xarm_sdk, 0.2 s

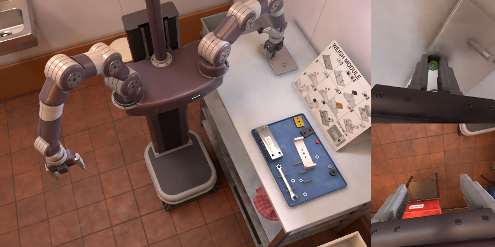R 237 -498 244, 0 0 -100, 0 100 0, 94. L -110 606 36, 0 -1 -100, -33 95 -1, 21. Base. Camera 909 -224 1496, -48 15 -87, 37 93 -4
right.set_servo_cartesian([237.1, -498.3, 243.7, 180.0, 0.0, -180.0])
right.set_gripper_position(850)
left.set_servo_cartesian([-110.2, 606.0, 36.4, -179.5, -0.1, -160.9])
left.set_gripper_position(186)
base.move(0.0, 0.0, 0.0)

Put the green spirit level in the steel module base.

right.set_servo_cartesian([237.2, -498.1, 243.8, 179.9, 0.0, -180.0])
left.set_servo_cartesian([-110.1, 605.9, 35.6, -179.4, 0.0, -160.9])
left.set_gripper_position(321)
